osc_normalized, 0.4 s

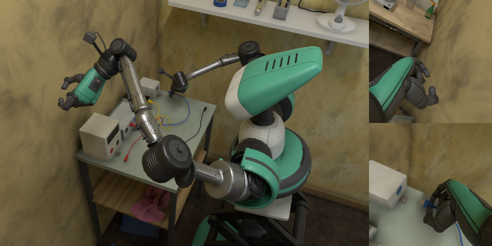R 537 -427 836, 32 0 -95, 0 -100 0, 5, tips 18 32 107, 18 60 109, 6 45 63, -10 43 56, -22 42 51. L 625 260 1294, 88 7 -46, 27 -88 39, 14, tips 17 -27 107, 17 -67 108, 6 -44 74, -10 -40 66, -22 -39 60. Base. Camera 69 861 1901, 21 -70 -68, -94 -34 6

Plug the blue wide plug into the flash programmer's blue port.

[0.183, -0.015, 0.002, -0.010, -0.018, -0.035, 1.00, 0.000, 0.000, 0.000, 0.000, 0.000, 0.000, 0.000, 0.000, 0.000, 0.000, 0.000, 0.000, 0.000, 0.000, 0.000, 0.000, 0.000, 0.000, 0.000, 0.000, 0.000, 0.71, 0.000, 0.000, 0.000, 0.000, 0.000, 0.000, 0.000, 0.000, 0.000, 0.000, 0.000, 0.000, 0.000, 0.000, 0.000, 0.000, 0.000, 0.000]
